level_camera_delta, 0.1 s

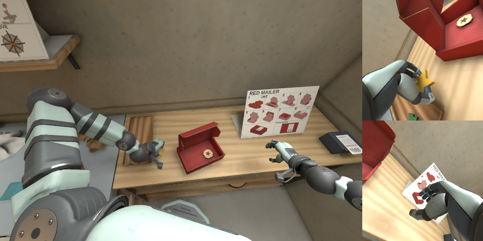R 379 534 227, 1 97 26, 2 -26 97, 40, tips 13 13 105, 18 66 106, 3 66 105, -10 66 102. L -110 652 285, 0 100 0, -39 0 -92, 18, tips 14 -18 91, 14 -59 92, 5 -38 52, -8 -36 46. Base. Head 14 53. Camera 1524, 0 80 60, 100 0 0

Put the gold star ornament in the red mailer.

R500500500500500500501t501500500i500500500m500500500r500500500 L523496472499500500485t500497499i501506498m500500500r500500500 B500500500 E500500
